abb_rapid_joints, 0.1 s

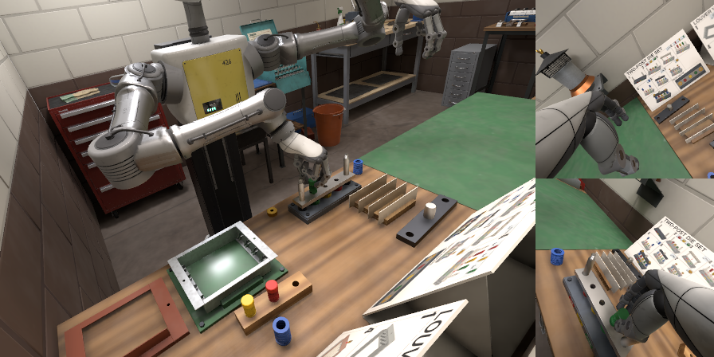R joints 71 41 -61 109 -126 73 -127, 566 10 96, -1 2 -100, 88 48 0, 15, tips 16 33 134, 26 64 136, 7 65 135, -11 46 60. L joints 66 75 -29 119 76 -96 53, 615 335 363, 0 0 -100, -100 0 0, 66, tips 12 -10 134, 25 -92 136, 6 -92 136, -11 -44 71. Torso joints 711. Base. Camera 1066 -433 534, -73 44 -53, 58 80 -13
T_ROB_R: MoveAbsJ [70.6,41.4,-61.1,108.6,-125.8,72.9,-127.1], vmax, fine, tool0;
T_ROB_R: g_MoveTo 14.8;
T_ROB_R: Set_thumb [15.7,33.3,134.1];
T_ROB_R: Set_index [25.8,63.9,135.9];
T_ROB_R: Set_middle [6.8,64.7,135.1];
T_ROB_R: Set_ring [-10.7,46.2,60.1];
T_ROB_L: MoveAbsJ [65.5,74.9,-28.7,118.6,75.9,-96.1,53.2], vmax, fine, tool0;
T_ROB_L: g_MoveTo 65.6;
T_ROB_L: Set_thumb [11.9,-9.9,134.1];
T_ROB_L: Set_index [25.4,-91.8,135.5];
T_ROB_L: Set_middle [6.4,-91.6,135.7];
T_ROB_L: Set_ring [-10.7,-43.7,71.2];
Set_torso [711.4];
Set_base [0.0,0.0,0.0];

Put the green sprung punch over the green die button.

T_ROB_R: MoveAbsJ [70.3,41.3,-61.4,108.6,-126.2,72.6,-127.0], vmax, fine, tool0;
T_ROB_R: g_MoveTo 0.3;
T_ROB_R: Set_thumb [14.7,60.3,124.1];
T_ROB_R: Set_index [22.7,48.0,129.9];
T_ROB_R: Set_middle [6.1,52.0,129.3];
T_ROB_R: Set_ring [-10.6,45.4,60.8];
T_ROB_L: Set_thumb [11.7,-9.7,134.1];
T_ROB_L: Set_index [25.1,-91.7,135.5];
T_ROB_L: Set_middle [6.4,-91.8,135.7];
T_ROB_L: Set_ring [-10.7,-43.9,71.0];
